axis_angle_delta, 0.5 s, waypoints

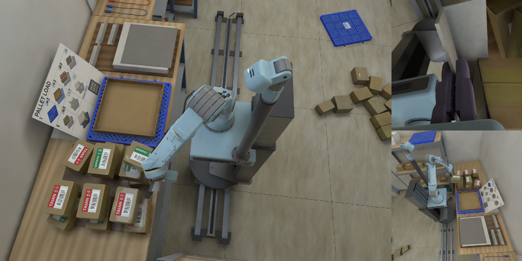R 294 357 198, 0 -1 -100, 100 -6 0, 2. Base. Camera 118 622 1391, 4 -39 -92, -99 -10 0

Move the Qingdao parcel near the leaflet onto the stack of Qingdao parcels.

position: 2.7 -0.2 0.0; rotation: 0.99 0.10 0.07 0.3; gripper: 0.0
base: 0.0 0.0 0.0
